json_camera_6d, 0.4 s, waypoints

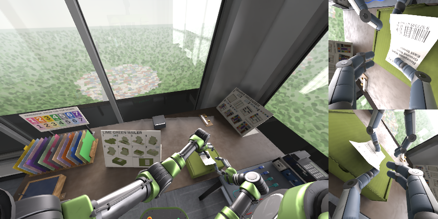R 364 359 759, -27 -30 92, 46 -87 -15, 15, tips 0 -17 146, 12 15 146, -12 15 146. L 323 307 811, 66 44 61, -69 68 25, 44, tips 0 34 147, 12 -28 147, -12 -28 146. Base. Camera 896, 0 -73 -69
{"right": {"position": [0.364, 0.359, 0.759], "rotation": [-0.845, -0.385, -0.371, 0.463, -0.874, -0.147], "gripper": 0.015, "thumb": [0.000, -0.017, 0.146], "index": [0.012, 0.015, 0.146], "middle": [-0.012, 0.015, 0.146]}, "left": {"position": [0.323, 0.307, 0.811], "rotation": [0.311, 0.583, -0.750, -0.688, 0.683, 0.246], "gripper": 0.044, "thumb": [0.000, 0.034, 0.147], "index": [0.012, -0.028, 0.147], "middle": [-0.012, -0.028, 0.146]}, "base": [0.000, 0.000, 0.000]}

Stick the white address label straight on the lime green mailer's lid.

{"right": {"position": [0.369, 0.357, 0.762], "rotation": [-0.845, -0.385, -0.371, 0.463, -0.874, -0.147], "gripper": 0.015, "thumb": [0.000, -0.017, 0.146], "index": [0.012, 0.015, 0.146], "middle": [-0.012, 0.015, 0.146]}, "left": {"position": [0.324, 0.310, 0.815], "rotation": [0.311, 0.583, -0.751, -0.688, 0.683, 0.246], "gripper": 0.041, "thumb": [0.000, 0.030, 0.146], "index": [0.012, -0.027, 0.146], "middle": [-0.012, -0.027, 0.146]}, "base": [0.000, 0.000, 0.000]}
